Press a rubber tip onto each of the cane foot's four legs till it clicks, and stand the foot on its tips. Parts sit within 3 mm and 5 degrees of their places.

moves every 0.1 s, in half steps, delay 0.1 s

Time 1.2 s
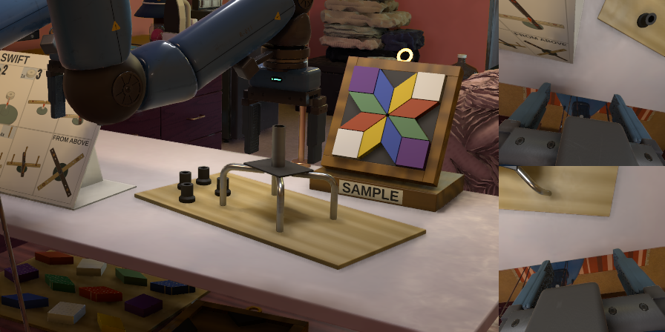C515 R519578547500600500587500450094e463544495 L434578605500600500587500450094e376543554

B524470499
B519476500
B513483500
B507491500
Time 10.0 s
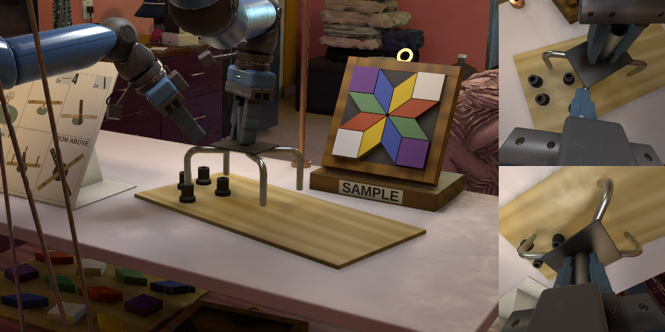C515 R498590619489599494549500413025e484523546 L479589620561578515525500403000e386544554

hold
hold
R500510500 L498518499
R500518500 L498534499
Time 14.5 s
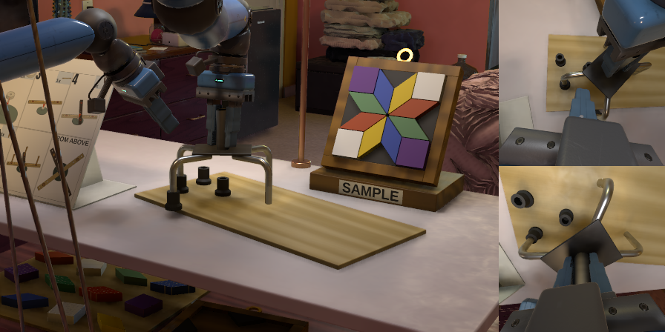C515 R490592617495599487592499461025e478523547 L467585620552578534556499417000e378545546

R504502498500464500500 L510518506
R501502498500464500500 L511522509
R501500498500466500500 L513524510
R500500500500474500500 L509520508
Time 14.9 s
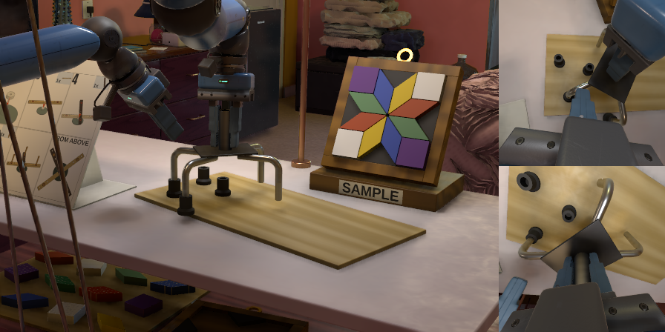C515 R490592617499599486599499488025e478524547 L469589622552578534556499417000e380545548

R499502502500482500500 L507514504
R498504499 L503514502500498500500
R498506499 L500518500
R501506503 L500524500
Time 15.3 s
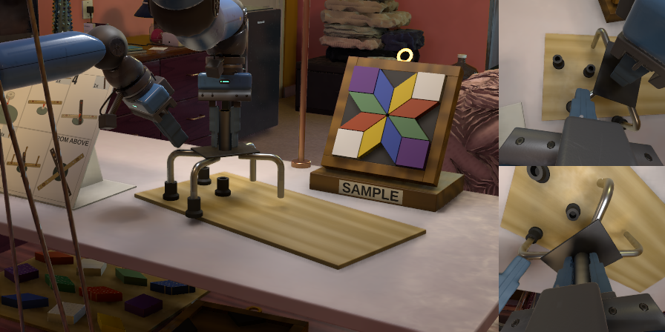C515 R490592617501599486600499500025e477524547 L470593623552578535557499418000e381545548

R501504505 L502530501
R501504505 L502540504
R502504508 L502546504
L501548505
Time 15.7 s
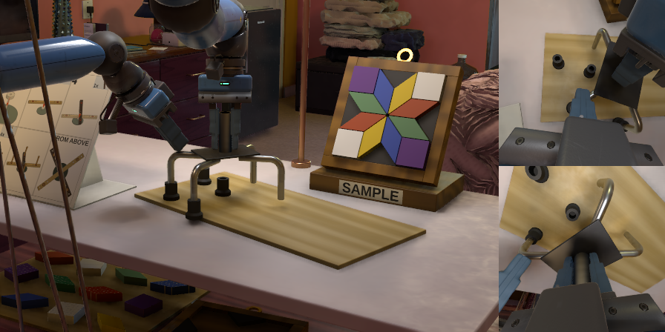C515 R491593617501599486600499499025e478522548 L470593623553577536557499418000e381545549

L501548505497500505500
R501502510498498499500
hold
R500502507 L501548503
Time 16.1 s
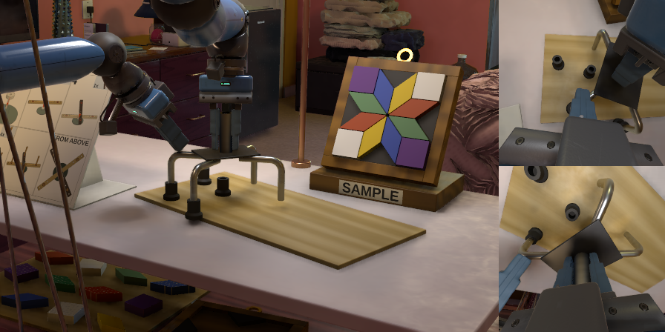C515 R491593617500599485600500498025e478521549 L471593623553577536557499418000e381545549

L501544503
R498500503 L501516503
R497494501 L501484503
R498476499 L502458504
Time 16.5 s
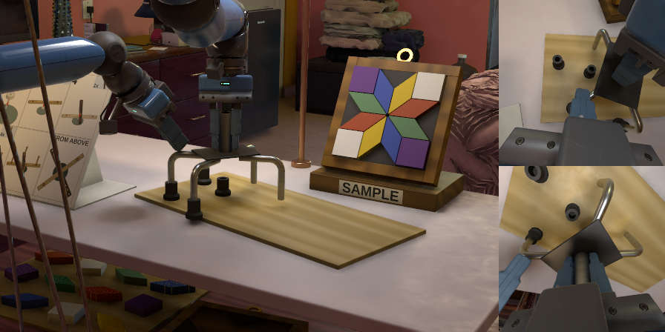C515 R491592617501599486600499499025e477523547 L470593623552578535557499418000e382545549

R498458499500498500500 L502444501
R497464501500490500500 L493462496
R497482501500482500500 L487482494
R499494506500472500500 L484496495
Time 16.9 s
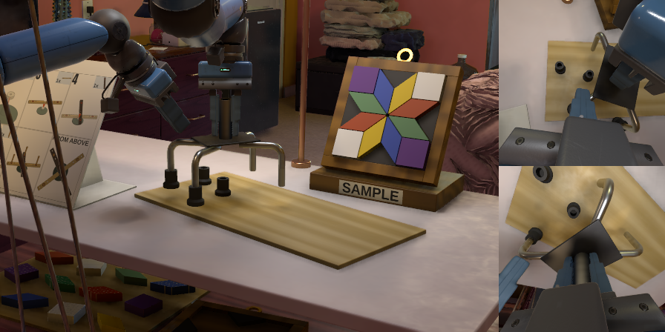C515 R490586617502599485600499505025e477523547 L470584624551578535557499418000e381545549

R497500512499466502500 L485502498
R498502515499464502500 L485504498
R497502512499462502500 L487504494
R497502510499462502500 L489502491
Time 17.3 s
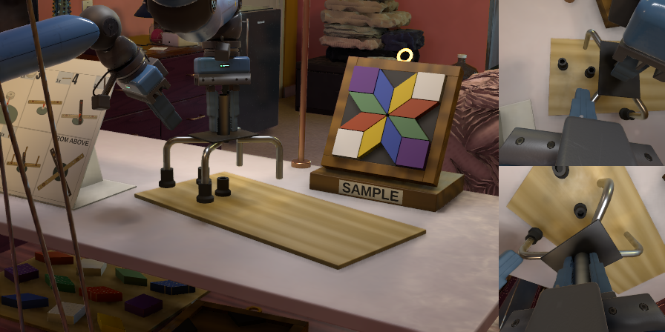C515 R490585619504599486596500527025e476522548 L467583623551578535557499418000e379545547

R497500510500464500500 L492500490
R497500510500464500500 L496502491
R497502510500462500500 L498504492
R497504512499462502500 L500504493
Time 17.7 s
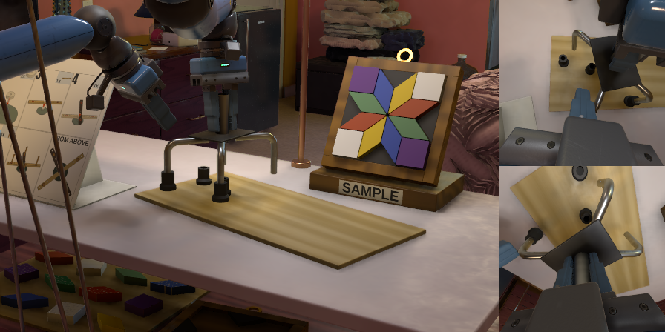C515 R489585621508599487582500557025e475521550 L465583621551578535557499418000e378545545

R497504512499464502500 L501504494
R499504509500474500500 L503504495
R498504503500482500500
L501502498
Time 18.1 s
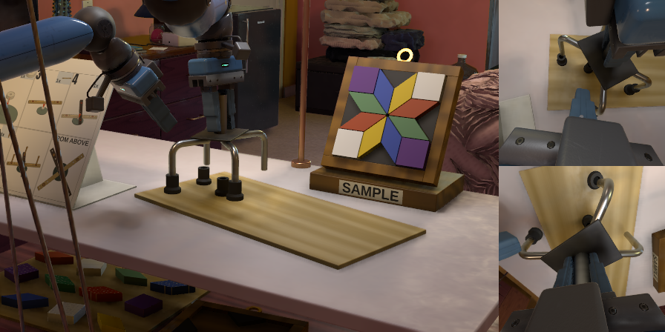C515 R489586624511599489567501574025e474520551 L466584620551578535557499418000e377545545

hold
hold
hold
R502506501
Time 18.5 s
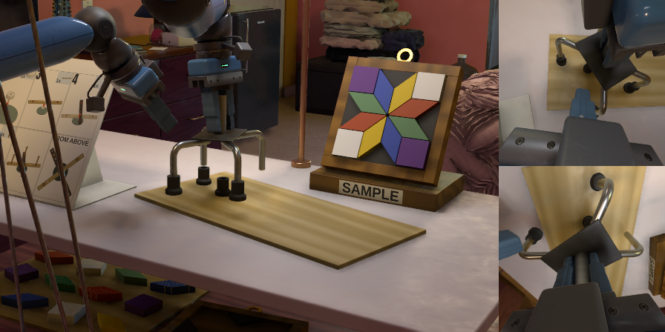C515 R488586624511599489565501576025e474520551 L466584620551578535557499418000e377545545

R502508501
R502510501
R500512500
R499514502
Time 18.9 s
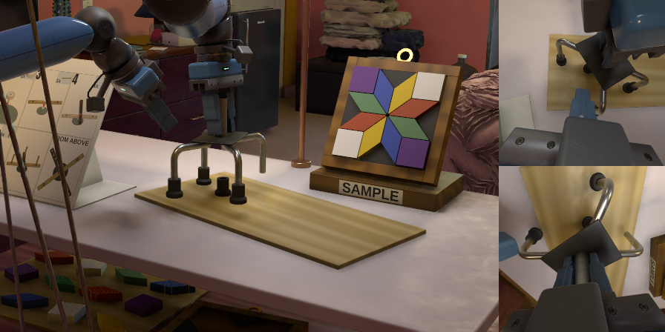C515 R489588624511599489565501576025e474520551 L466584620551578535557499418000e377545545

R499514502
R500510500
hold
hold
